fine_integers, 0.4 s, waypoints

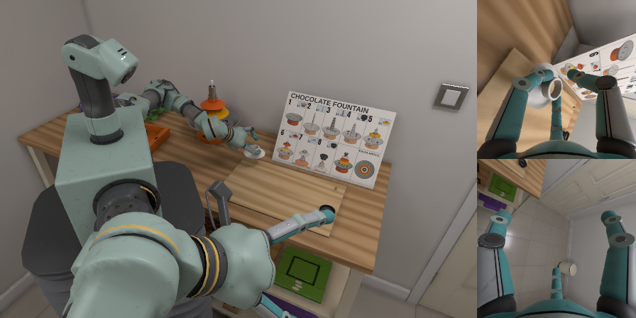R 259 -405 446, 80 19 -57, 46 -81 36, 142, tips 0 -82 147, 71 41 147, -71 41 147. L 508 360 102, 76 22 -61, 48 45 76, 40, tips 0 28 147, 17 -4 149, -33 -19 147. Camera 103 -636 820, 26 76 -59, 95 -32 0
25853,-40471,44611,25380,9217,13995,14210,0,-8181,14669,7075,4072,14674,-7074,4072,14674,50803,35974,10170,11220,20780,8102,3987,0,2834,14668,1692,-445,14886,-3288,-1897,14737

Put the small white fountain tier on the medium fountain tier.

25811,-40453,44626,25370,9219,13984,14210,0,-8180,14669,7073,4070,14675,-7073,4070,14675,47063,46458,21656,8881,22379,9165,2583,0,2872,14665,1258,-648,14803,-2784,-1666,14601
